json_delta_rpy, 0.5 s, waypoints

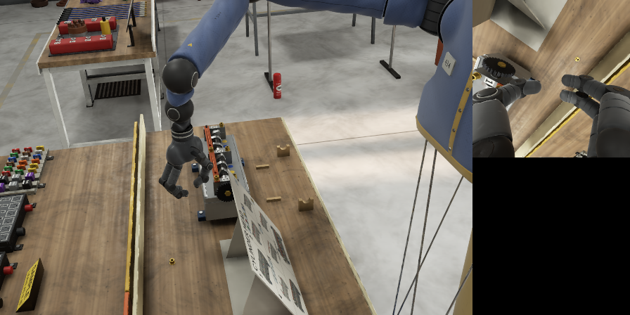R 841 -173 207, 0 0 -100, 87 50 -1, 32, tips 0 -28 159, 15 26 160, -15 27 160. Base. Camera 872 1090 1081, -12 -84 -52, -98 17 -5

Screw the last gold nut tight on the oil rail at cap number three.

{"arm": {"position": {"x": 57.6, "y": 56.8, "z": -54.2}, "rotation": {"roll": -0.4, "pitch": -0.2, "yaw": 47.5}, "thumb": {"thumb_x": 0.0, "thumb_y": 0.1, "thumb_z": 0.0}, "index": {"index_x": 0.0, "index_y": -0.4, "index_z": 0.0}, "middle": {"middle_x": 0.0, "middle_y": 0.1, "middle_z": -0.1}}, "base": {"forward": -0.1, "left": 0.0, "turn_left": 0.0}}
